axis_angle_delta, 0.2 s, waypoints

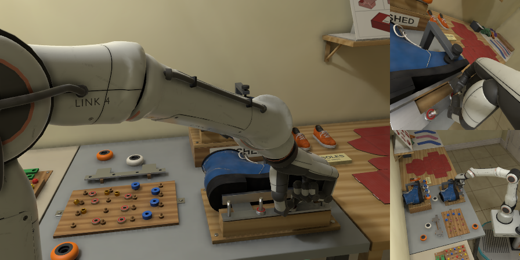R 528 -317 61, 2 -2 -100, 74 -67 3, 0, tips 24 54 150, 27 78 152, 9 62 95, -14 58 85, -30 57 77. Base. Camera -110 -239 516, 90 20 -38, 19 -98 -5

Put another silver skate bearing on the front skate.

position: -0.3 0.2 -1.6; rotation: 0.34 0.94 -0.11 1.4; thumb: 0.3 1.2 -0.2; index: 0.1 -0.9 -0.2; middle: 0.0 0.0 -0.4; ring: 0.0 0.1 -0.4; little: 0.0 0.1 -0.2
base: 0.0 0.0 0.0
